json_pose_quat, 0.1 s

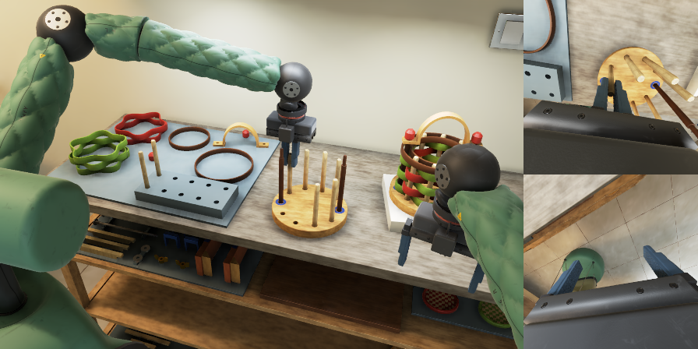R 524 -486 138, 0 0 -100, 0 -100 0, 110. L 723 -82 126, 0 0 -100, 17 -99 0, 11. Camera -93 -517 718, 70 44 -57, 53 -85 -1
{"right": {"position": [0.524, -0.486, 0.138], "rotation": [0.000, 1.000, 0.000, -0.001], "gripper": 0.110}, "left": {"position": [0.723, -0.082, 0.126], "rotation": [0.001, -0.996, -0.085, -0.002], "gripper": 0.011}}

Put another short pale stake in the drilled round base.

{"left": {"position": [0.722, -0.082, 0.126], "rotation": [0.002, -0.996, -0.089, -0.002], "gripper": 0.028}}
